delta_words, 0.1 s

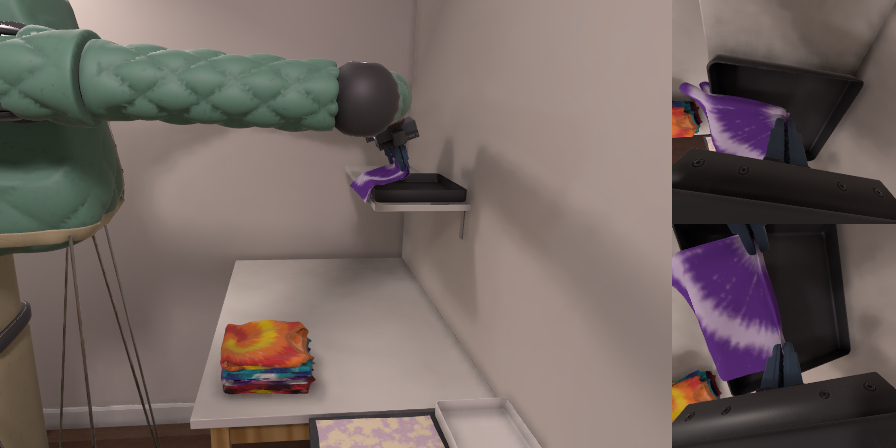R 190 203 1308, 32 92 23, 93 -35 10, 3. L 175 205 1441, 35 92 -18, 94 -34 9, 3. Base. Camera 1472, 1 27 96, 100 -2 0

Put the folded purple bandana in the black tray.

R right 13 down 11 away 2 tipaway 0 close 3 L right 13 down 11 away 1 tipaway 0 open 2 B500500500
